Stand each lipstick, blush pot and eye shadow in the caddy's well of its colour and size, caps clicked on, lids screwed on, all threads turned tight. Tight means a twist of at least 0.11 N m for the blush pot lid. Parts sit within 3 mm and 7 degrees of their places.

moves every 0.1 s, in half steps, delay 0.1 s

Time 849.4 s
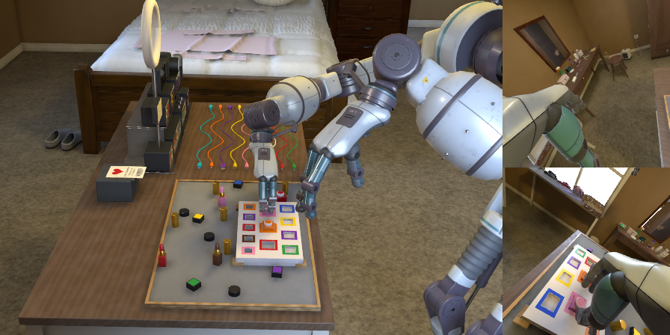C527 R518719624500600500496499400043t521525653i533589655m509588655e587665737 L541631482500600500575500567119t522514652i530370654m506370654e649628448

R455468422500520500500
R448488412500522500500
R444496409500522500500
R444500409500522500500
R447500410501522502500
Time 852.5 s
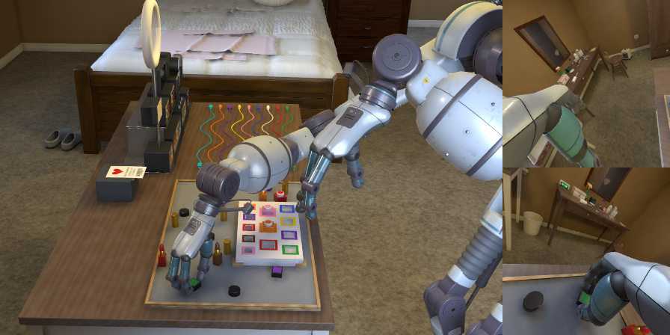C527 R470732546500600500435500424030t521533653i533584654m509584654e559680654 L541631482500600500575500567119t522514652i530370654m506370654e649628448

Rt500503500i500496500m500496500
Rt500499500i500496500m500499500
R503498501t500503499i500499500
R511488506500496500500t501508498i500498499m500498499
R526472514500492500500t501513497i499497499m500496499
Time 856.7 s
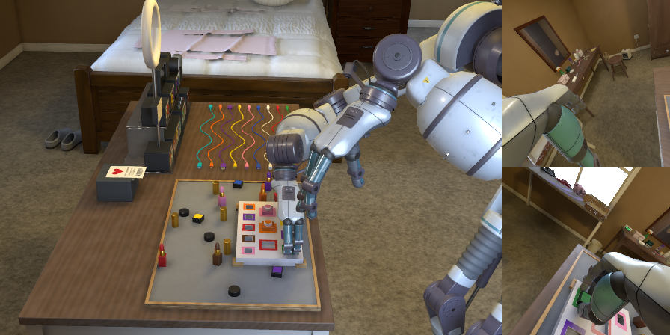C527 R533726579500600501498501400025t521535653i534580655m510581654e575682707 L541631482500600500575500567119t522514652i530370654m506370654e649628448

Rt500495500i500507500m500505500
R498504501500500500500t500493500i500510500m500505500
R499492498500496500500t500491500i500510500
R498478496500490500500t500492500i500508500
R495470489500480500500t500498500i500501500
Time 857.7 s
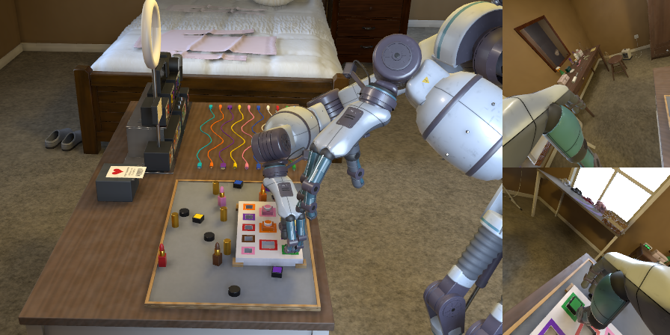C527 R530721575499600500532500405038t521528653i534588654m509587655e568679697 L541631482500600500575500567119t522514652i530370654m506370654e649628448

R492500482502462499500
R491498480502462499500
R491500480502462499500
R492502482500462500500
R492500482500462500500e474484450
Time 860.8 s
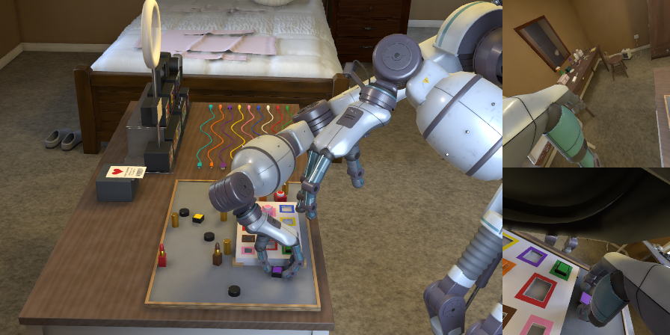C527 R523732560500600501599500485027t521533653i534582654m509580655e553671652 L541631482500600500575500567119t522514652i530370654m506370654e649628448

Rt500499500i500496500m500500499
R500498500t500498500i500496500
R501486502t500501500i500501500m500499499
R502472508t501507499i500500499m500496500
R506452528498498501500t501512498i499498499m500494499
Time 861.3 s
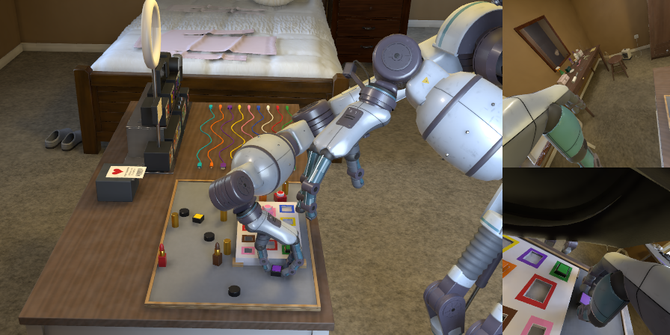C527 R523730561500600501599500485026t521532653i534579655m509578654e553671652 L541631482500600500575500567119t522514652i530370654m506370654e649628448

R514442549500494500500t501512497i499495498m500494498e483464563
R519456573500492500500e485462582
R524478588500490500500i500494499m500493498e498480589
R527498596501490497500t500510498e505484595
R524500595501490497500e502470594
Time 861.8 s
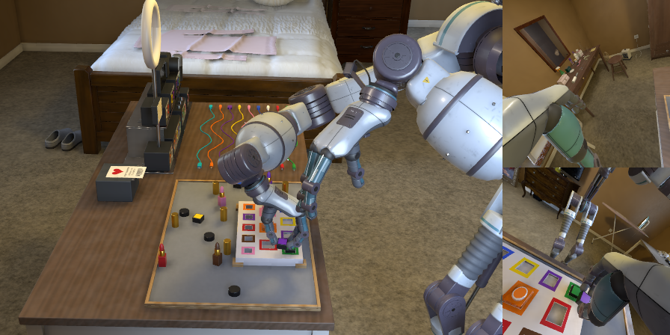C527 R528720577499600500600501491022t522535653i534578654m509577655e551665670 L541632482500600500575500567119t522514652i530370654m506370654e650628448

R520498586501490497500e507474581
R521504572501492497500e513490565
R515512550
R507518530502496499500
R501520513
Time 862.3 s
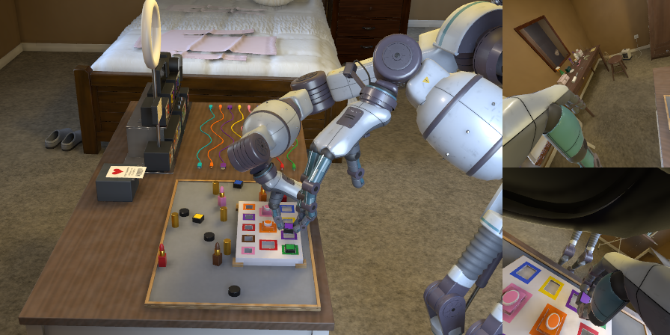C527 R533721596499600500600501497022t522534653i534578654m509576655e554661689 L541631482500600500575500567119t522514652i530370654m506370654e650628448

R500518504
R500512500
hold
R500502500
hold
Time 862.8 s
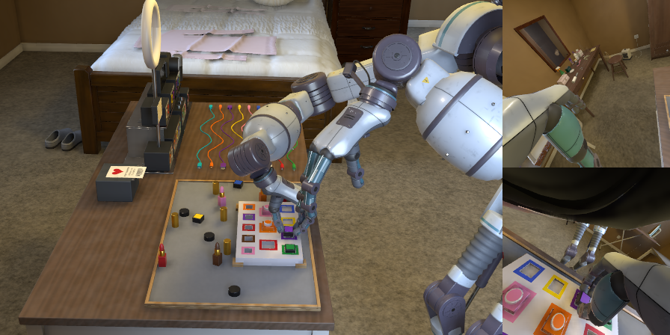C527 R533724597500600501600500499022t522534653i534578654m509576655e554662690 L541631482500600500575500567119t522514652i530370654m506370654e649628448

hold
hold
hold
R502502499500492500500
R503504501500484500500
R502506499
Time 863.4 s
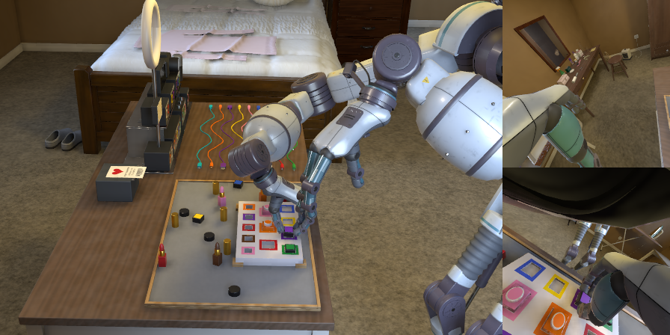C527 R533725597500600501600500504022t522534653i534578654m509576655e554662689 L541631482500600500575500567119t522514652i530370654m506370654e649628448

R502506499500496500500
R500506500
R501506502
hold
hold
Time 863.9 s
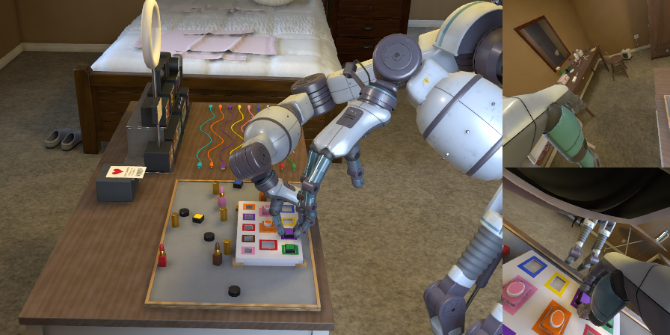C527 R534726597500600501600500506022t522534653i534577654m509576655e554663688 L541631482500600500575500567119t522514652i530370654m506370654e649628448

R498502501
hold
Rt501509498i499498499m499495497
R500504500t500503499i500499499m500498499
Rt500499500i501500500m500501500
Ri501500500
R498504501t500499500i500501500m500501500
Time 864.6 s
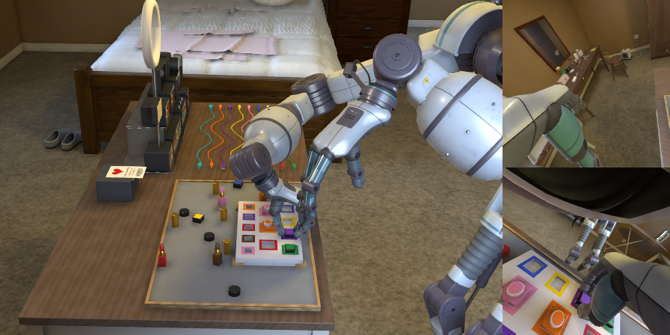C527 R534726597499600501600501506023t522534653i534578654m509577654e554663688 L541631482500600500575500567119t522514652i530370654m506370654e649628448

Rt500498500m500501500
Rt500496500i499504500m500504500
Rt500491500i499509500m500510500
R501502502t500490500i499510500m500512500
R499490503t500490501i500510501m500512500
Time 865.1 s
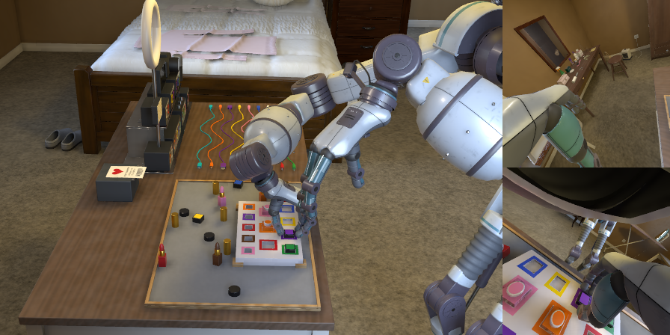C527 R533726597500600501600500506033t522530652i533583654m509583654e554663688 L541631482500600500575500567119t522514652i530370654m506370654e649628448

R495474509
R485448529500502500500t500501500i500500501m500501500e489456529
R477434550499506498500t500505500i500497500m500496500e488434550
R466440573499510498500t500506500e499442564
R458464590499512498500e514464568
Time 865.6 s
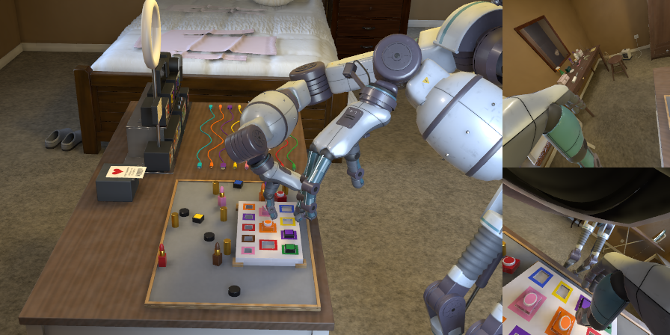C527 R530715604500600500600500503043t522526653i533589655m509589654e553655694 L541631482500600500575500567119t522514652i530370654m506370654e649628448

R454484599500512500500i500499500e521476568
R453494597500512500500e523478562
R456502596500512500500e522482556
R455500596500512500500e522480552
R456500598502512499500e522482547
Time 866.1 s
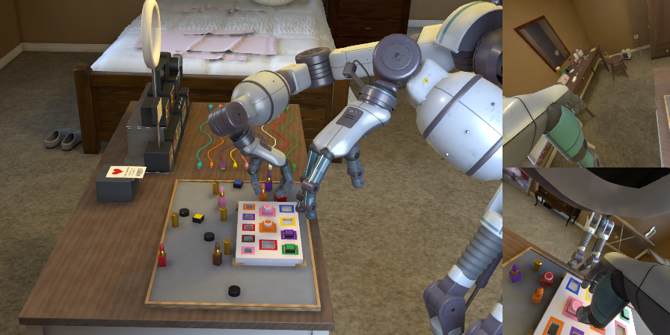C527 R518712630500600500600500492039t522528653i533587655m509588654e558647711 L541631482500600500575500567119t522514652i530370654m506370654e649628448

R455500596501512502500e520482542
R456500596501510502500e521482539
R455500596501510502500e518484534
R455504596502512499500e515486528
R458512595502512499500e513490523
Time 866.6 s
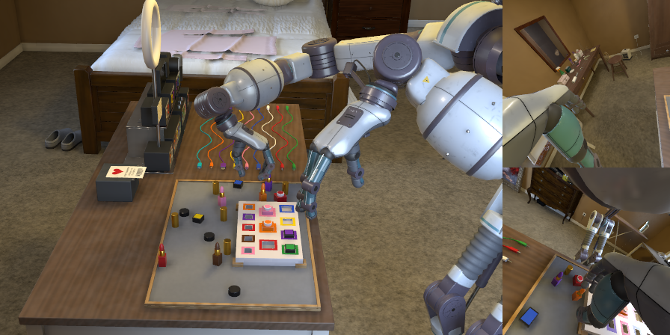C527 R506712656500600500598500482039t522528653i533587655m509588654e563643722 L541631482500600500575500567119t522514652i530370654m506370654e650628448

R461530587501510502500e509498515
R466550573501508502500
R475556551503506501500
R483548530503504501500
R493534512501502502500
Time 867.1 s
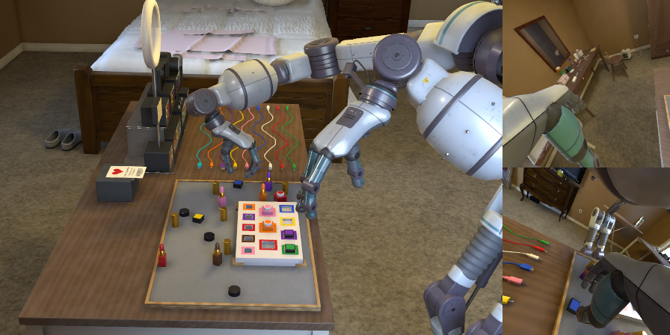C527 R497723675501600500596499473039t522528653i533587655m509588654e565644724 L541631482500600500575500567119t522514652i530370654m506370654e650628448

R499522503
R502508499
R502504499
R500502500
hold
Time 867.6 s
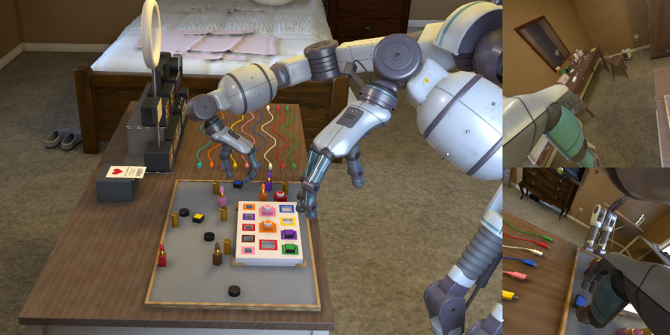C527 R497726676500600500596500473039t522528653i533587655m509588654e565645724 L541631482500600500575500567119t522514652i530370654m506370654e650628448

hold
hold
R500512500
R498524501t500501500i500498500m500499500
R498528501t500505500i500494500m500496500
R498520501
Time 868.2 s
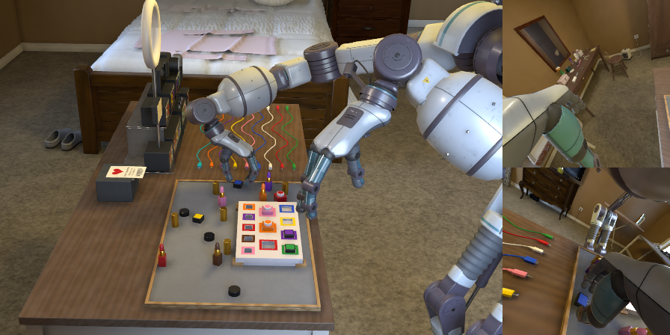C527 R497729676500600500596500473037t522529653i533586655m509587654e565647723 L541631482500600500575500567119t522514652i530370654m506370654e650628448

R502512499t500505500i500494500m500496500
Rt500504500i500494500m500496500
Rt500504500i500494500m500496500
R500500500t500501500i500497500m500496501
Rt500499499i500500499m500496500
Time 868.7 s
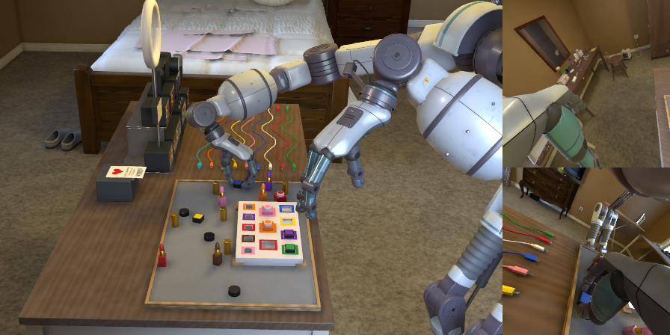C527 R497732676500600500596500473025t521534654i534578655m509581654e565648723 L541631482500600500575500567119t522514652i530370654m506370654e649628448

R499498498500502500500t500502499i500497499m499500500
R504488494500506500500t500507499i500495499m500499499
R509472487500512500500t501512498i499493499m500498499
R520446477500520500500t501514497i499493498m500495498e514474531
R530426466500530500500i499493498e520466542
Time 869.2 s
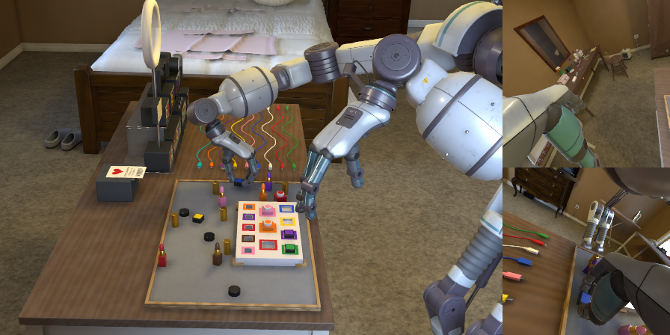C527 R498728674500600501594500467023t521535653i534577655m509580654e566647724 L541631482500600500575500567119t522514652i530370654m506370654e649628448

R536422459500536500500i499492498
R539434455499538498500t502512497
R539458455497538499500
R539482455497538499500
R539498455496540497500
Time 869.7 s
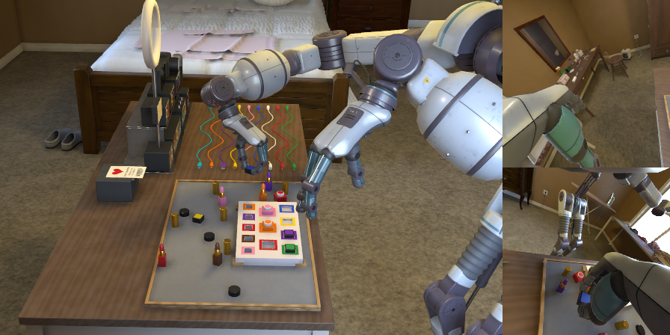C527 R508712662499600501579501439022t521536653i534577655m509580654e572640735 L541631482500600500575500567119t522514652i530370654m506370654e650628448

R537500456497540499500
R537500456497538499500
R539500455497538499500e528482531
R539502455497540499500
R539500455498540501500
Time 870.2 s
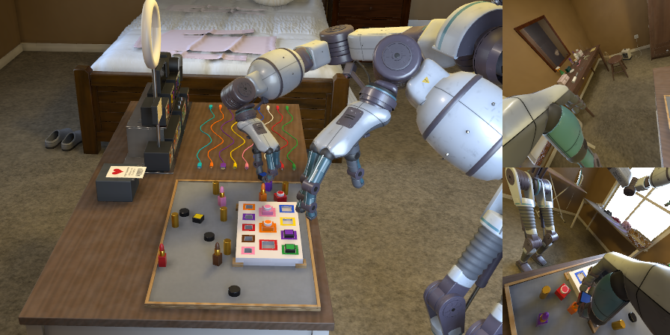C527 R519712649500600501549501413022t521536653i534577655m509580654e581636744 L541631482500600500575500567119t522514652i530370654m506370654e649628448

R539500455498538501500
R538500454497538499500
R539502455497540499500
R539508455498538501500
R534526460498534501500
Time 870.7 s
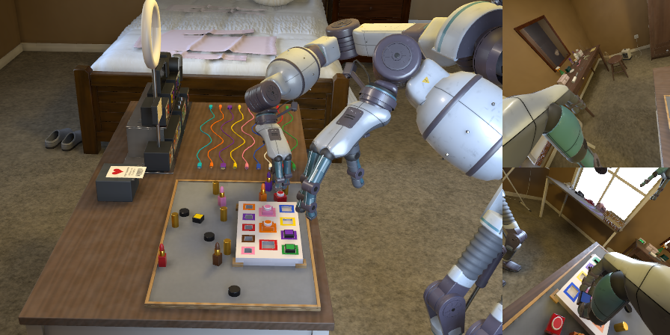C527 R528712639501600501519501402022t521536653i534577655m509580654e585634748 L541631482500600500575500567119t522514652i530370654m506370654e650628448

R530544464498530501500
R521550475498522501500
R513548485498514501500
R506534493
R504522498
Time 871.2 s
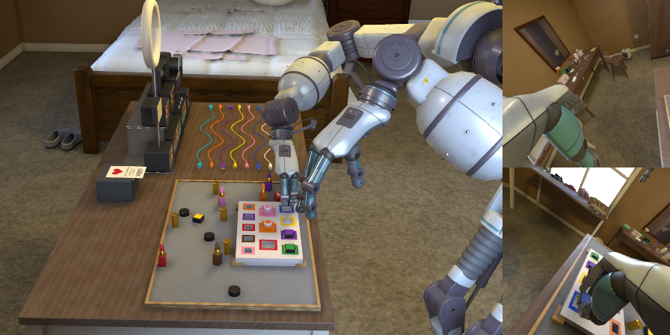C527 R534722632500600500499500400022t521536653i534577655m509580654e587636749 L541631482500600500575500567119t522514652i530370654m506370654e649628448

R500510500
R500506500t503512498m500494498
hold
hold
hold
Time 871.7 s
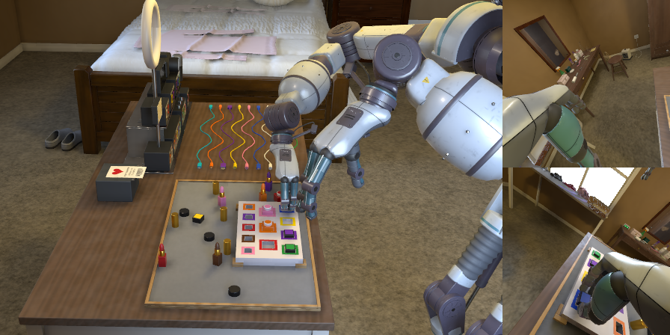C527 R534725631500600500499500400022t522535654i534577655m509579654e587637749 L541631482500600500575500567119t522514652i530370654m506370654e649628448

R500500500500502500500
R498504501500510500500
R498506501500516500500
R500508500500514500500
R500510500e497496499
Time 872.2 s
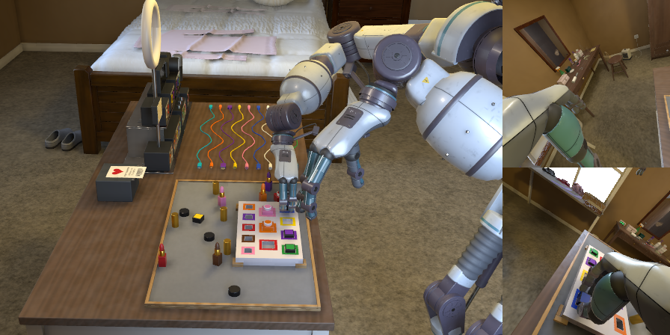C527 R534725631500600500491500400022t522535654i534577655m509579654e588637749 L541631482500600500575500567119t522514652i530370654m506370654e649628448

hold
hold
hold
R500506500t501510497i499494498m500497498
Rt500503499i500498499m500499499
Rt500499500i500501500m500501500
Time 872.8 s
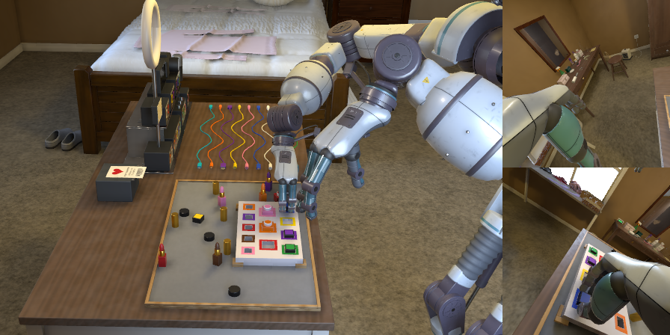C527 R533726631500600500490500401022t522535654i534577655m509579654e587637749 L541631482500600500575500567119t522514652i530370654m506370654e649628448

hold
R501506502t500499500i500501500m500501500
Rt500499500i500502500m500501500
Rt500496500i500504500m500503500
R500504500t500492500i500510500m500507500
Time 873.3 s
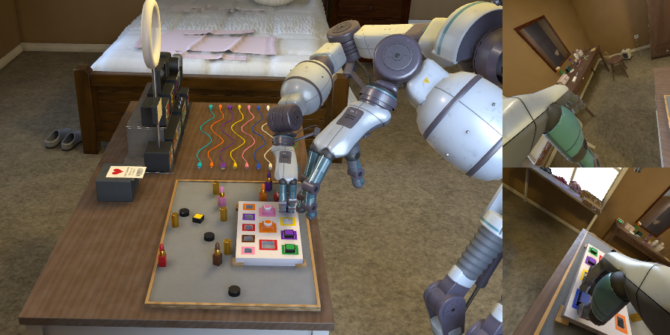C527 R533726631500600500490500401025t522534653i534578655m509581654e587637749 L541631482500600500575500567119t522514652i530370654m506370654e649628448

R497492499t500490500i499512500m500507500
R488478499t500491500i499512499m500504500
R468462497500504500500t500498500i500503499
R442456494500506500500t500503500i500498500
R417470488500510500500
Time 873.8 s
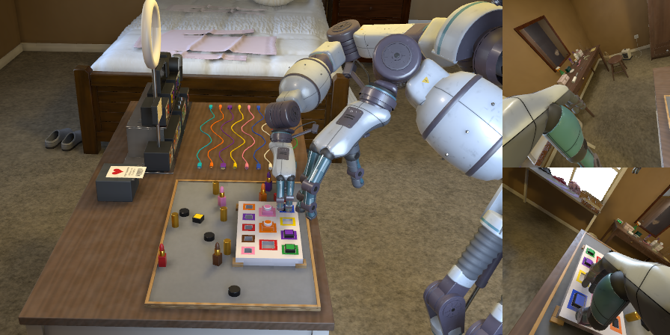C527 R530722631500600500489500401044t521525653i533591654m510588654e587636749 L541631482500600500575500567119t522514652i530370654m506370654e649628448

R400490485500512500500
R391500485500512500500i500499500e456524454
R389500486501512502500
R392500487501512502500
R395502488501514502500
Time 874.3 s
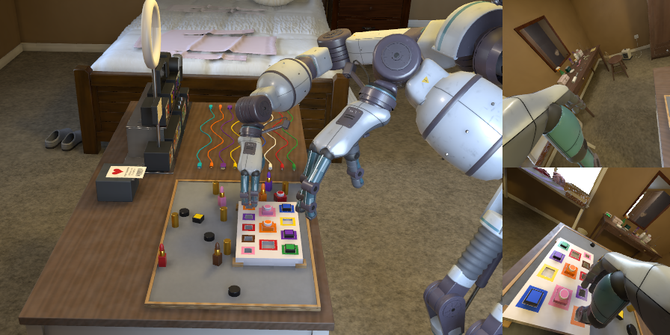C527 R505718628501600500479500402039t522528653i533588655m509588654e577641739 L540631482500600500575500567119t522514652i530370654m506370654e649628448

R392500487501514502500
R392500487501512502500e454514440
R403506486501510502500
R415514489502510504500
R441528492502508504500
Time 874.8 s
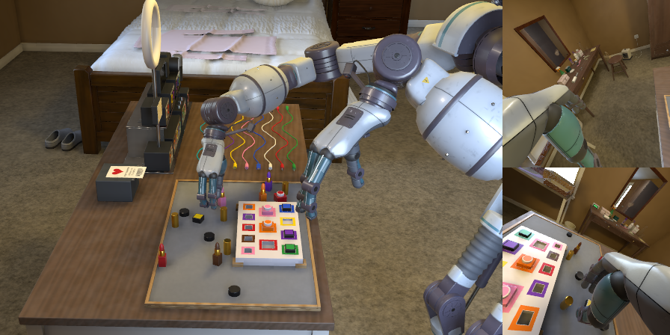C527 R475719624501600500467501405039t522528653i533588655m509588654e563648720 L541632482500600500575500567119t522514652i530370654m506370654e649628448

R463538497
R484534499501502502500
R496522500
R500510500
R501504502
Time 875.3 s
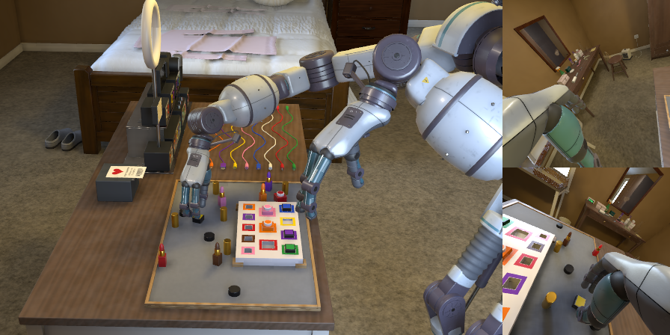C527 R468726623501600501465501406039t522528653i533588655m509588654e561651715 L541631482500600500575500567119t522514652i530370654m506370654e649628448

R500502500
hold
hold
hold
R500512500
R501524502t500501500i500498500m500499500
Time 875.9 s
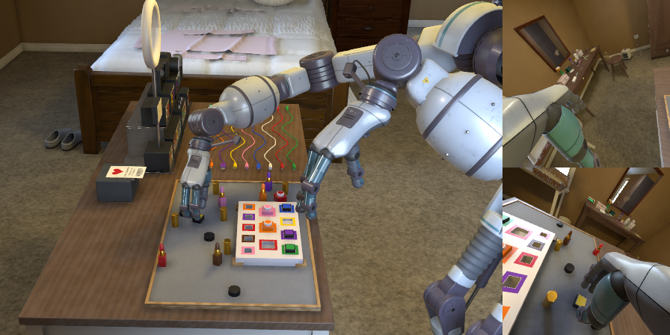C527 R468727623500600501465501406039t522528653i533588655m509588654e562652715 L541631482500600500575500567119t522514652i530370654m506370654e649628448

R503528501t500505500i500495500m500495500
R500520500
R500512500t500505500i500495500m500495500
R500506500t500504500i500495500m500495500
Rt500504500i500495500m500495500
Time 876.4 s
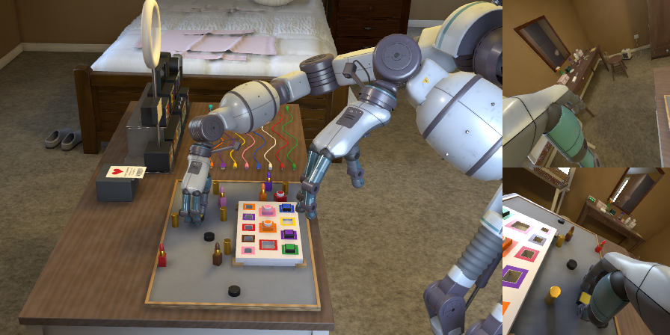C527 R468732623500600501465501406029t522533653i533583655m509583654e562654714 L541631482500600500575500567119t522514652i530370654m506370654e649628448

Rt500504500i500495500m500495500
Rt500501500i500499500m499500500
R500498500t500506498i500498499m499498499
R504488500498498501500t501511497i499496498m499497498e501488506
R508472498t501512497i499495498m500495498
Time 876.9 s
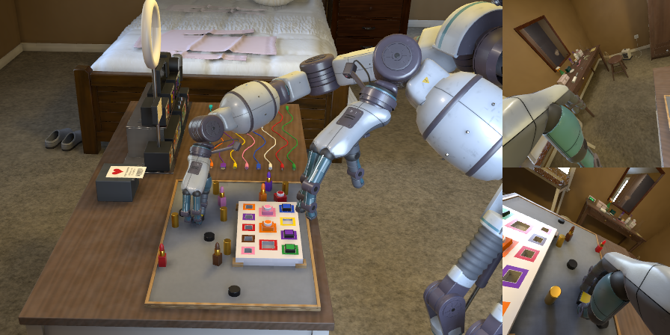C527 R468732623500600501465501406024t522535653i534579655m509580654e562654714 L541631482500600500575500567119t522514652i530370654m506370654e649628448

R525448497500496500500i499494498m500494498
R548438493500494500500
R568446490500490500500
R583468490500486500500
R593490487499486498500e524484542
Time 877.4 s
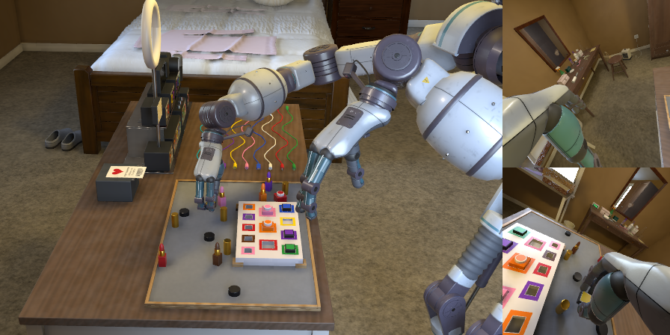C527 R480719622499600501470500404022t522536653i533579654m509579654e565648722 L541631482500600500575500567119t522514652i530370654m506370654e650628448

R593498487499486498500
R595500486499484498500
R595502486501484497500
R595502486501486497500
R597502485499486498500
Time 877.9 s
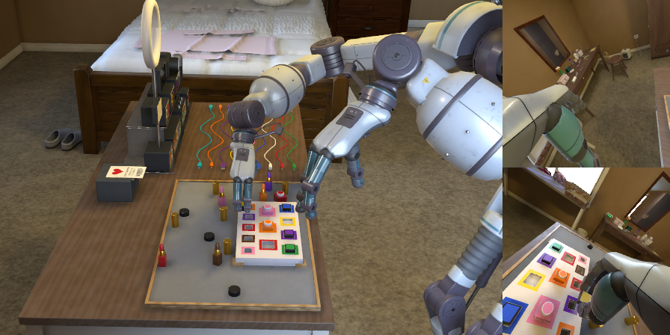C527 R507719618499600501485501401022t522536653i533579654m509579654e573645733 L541631482500600500575500567119t522514652i530370654m506370654e650628448

R595502486499486498500
R591500486499486498500e516488521
R579502489499486498500e512488516
R565502492499488498500
R548518493
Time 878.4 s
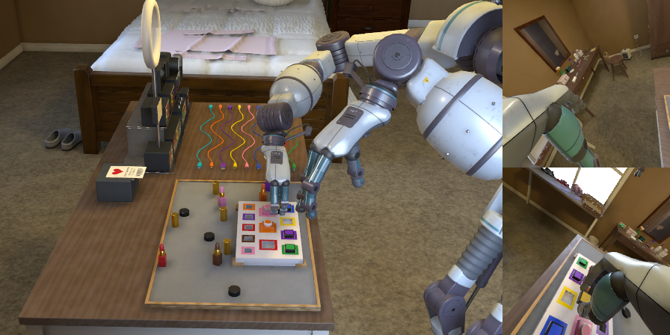C527 R529719615499600500497500400022t522536653i533579654m509579654e577643739 L541631482500600500575500567119t522514652i530370654m506370654e650628448

R527526496499496498500
R513528499
R504520498
R500510500
R498504501
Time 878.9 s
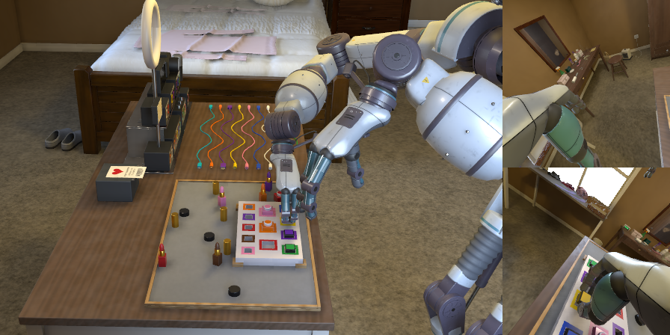C527 R533724614500600500499500400022t522536653i533579654m509579654e578644739 L541631482500600500575500567119t522514652i530370654m506370654e650628448

hold
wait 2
R500502500
R500506500
R500510500
R498510501
